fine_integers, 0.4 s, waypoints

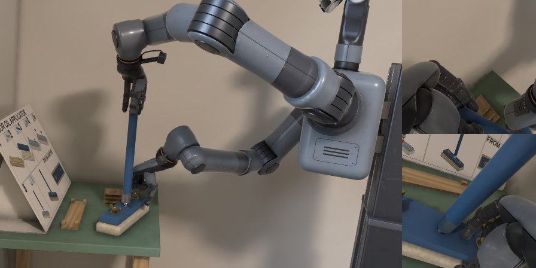R 555 19 65, 4 1 -100, 97 -25 3, 22, tips 17 20 123, 26 73 125, 6 44 75, -13 40 67. L 579 55 326, 2 1 -100, -21 98 1, 15, tips 17 -29 123, 25 -60 124, 6 -61 125, -13 -55 121. Base. Camera 93 1247 527, 23 -95 -19, -96 -26 11
55464,1920,6464,24744,19090,515,2162,1665,2013,12334,2587,7265,12456,560,4386,7480,-1312,4040,6671,57917,5507,32552,-3254,31078,162,1527,1693,-2888,12339,2468,-5996,12413,560,-6135,12524,-1329,-5516,12140,0,0,0

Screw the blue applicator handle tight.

55238,1848,5168,24841,19242,12,2062,1659,2024,12333,2585,7146,12522,560,4389,7462,-1320,4038,6680,58108,5482,32630,9751,29735,-113,78,1872,-4799,11733,2371,-5037,12064,560,-5399,12236,-1337,-5509,12142,5,-1,-1
